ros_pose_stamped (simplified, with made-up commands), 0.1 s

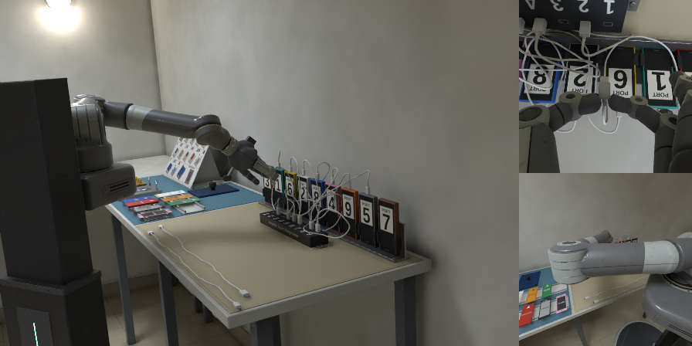R 644 -242 155, 60 -45 -66, 59 81 0, 8, tips 0 -18 158, 30 93 177, 0 14 161, -30 94 177. Base. Camera -991 -1081 537, 86 47 -19, 46 -88 -7
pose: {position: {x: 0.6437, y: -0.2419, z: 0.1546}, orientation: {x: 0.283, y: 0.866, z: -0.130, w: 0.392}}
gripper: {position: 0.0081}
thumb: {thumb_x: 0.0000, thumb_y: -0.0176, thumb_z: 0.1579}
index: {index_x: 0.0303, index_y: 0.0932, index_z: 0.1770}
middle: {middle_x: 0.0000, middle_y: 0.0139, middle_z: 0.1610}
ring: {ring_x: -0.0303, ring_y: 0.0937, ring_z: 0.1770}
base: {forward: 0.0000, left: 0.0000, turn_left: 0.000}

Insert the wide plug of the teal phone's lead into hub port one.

pose: {position: {x: 0.6398, y: -0.2393, z: 0.1085}, orientation: {x: 0.283, y: 0.866, z: -0.128, w: 0.391}}
gripper: {position: 0.0000}
thumb: {thumb_x: 0.0000, thumb_y: -0.0061, thumb_z: 0.1504}
index: {index_x: 0.0303, index_y: 0.0938, index_z: 0.1769}
middle: {middle_x: 0.0000, middle_y: -0.0031, middle_z: 0.1505}
ring: {ring_x: -0.0303, ring_y: 0.0942, ring_z: 0.1769}
